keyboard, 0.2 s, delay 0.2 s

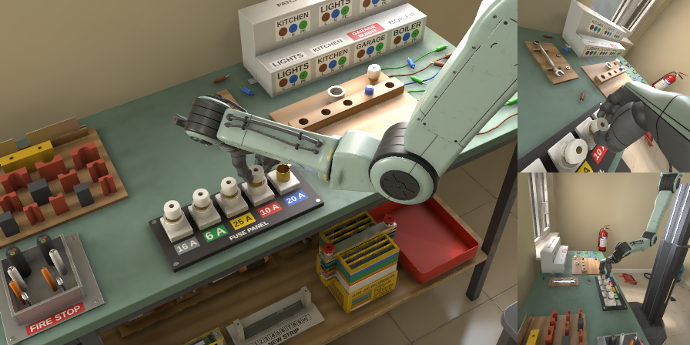R -61 887 877, 0 100 0, 65 0 76, 24, tips 19 34 148, 31 78 150, 8 77 150, -14 52 67. Base. Camera 975, -4 71 70, 100 6 0

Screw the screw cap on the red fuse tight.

> e1 z3 thumb 1 -1 0 middle 0 1 0
